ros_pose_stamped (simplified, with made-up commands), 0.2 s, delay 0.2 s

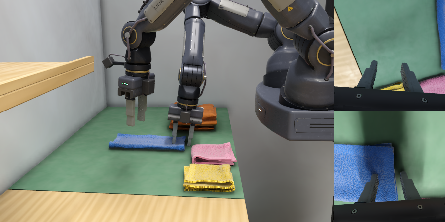R 421 -14 797, 14 0 -99, -99 -1 -14, 40. L 527 211 937, 8 -3 -100, -35 -94 0, 43. Base. Camera 336 1107 1192, 11 -96 -25, -99 -11 -2
right_pose: {position: {x: 0.4210, y: -0.0145, z: 0.7975}, orientation: {x: -0.709, y: 0.701, z: -0.052, w: 0.050}}
right_gripper: {position: 0.0399}
left_pose: {position: {x: 0.5269, y: 0.2107, z: 0.9370}, orientation: {x: 0.983, y: -0.179, z: 0.042, w: 0.009}}
left_gripper: {position: 0.0430}
base: {forward: 0.0000, left: 0.0000, turn_left: 0.000}

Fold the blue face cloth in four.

right_pose: {position: {x: 0.4220, y: -0.0150, z: 0.7926}, orientation: {x: -0.709, y: 0.701, z: -0.052, w: 0.049}}
